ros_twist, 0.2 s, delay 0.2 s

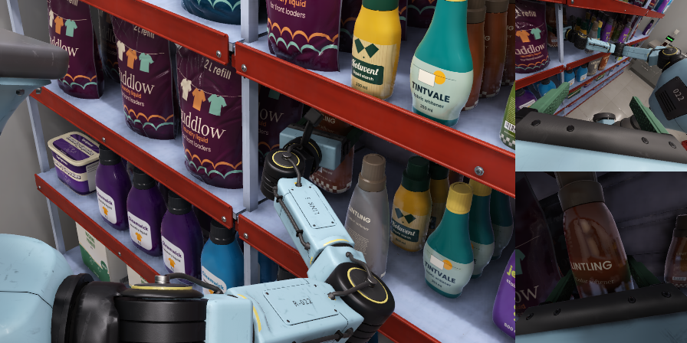R 684 -464 143, 88 -48 2, -48 -88 1, 86. L 446 87 289, -19 -87 -46, -98 16 11, 110. Camera -460 -353 751, 85 3 -53, 3 -100 0

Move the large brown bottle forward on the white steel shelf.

right_twist: {linear: {x: -0.039, y: 0.014, z: -0.001}, angular: {x: 0.01, y: -0.02, z: -0.01}}
right_gripper: {position: 0.079}
left_twist: {linear: {x: 0.000, y: 0.000, z: 0.000}, angular: {x: 0.00, y: 0.00, z: 0.00}}
left_gripper: {position: 0.110}
